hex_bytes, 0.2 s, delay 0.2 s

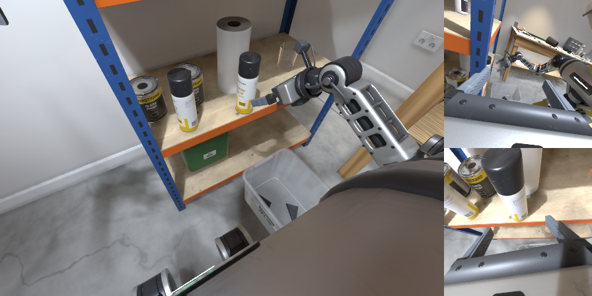R 141 376 469, -46 68 57, 78 0 63, 110. L -268 92 221, 94 15 30, 32 -14 -94, 110. Camera 1024, 0 81 59, 100 0 0

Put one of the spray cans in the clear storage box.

8D280697C800800800000800800800800800800000
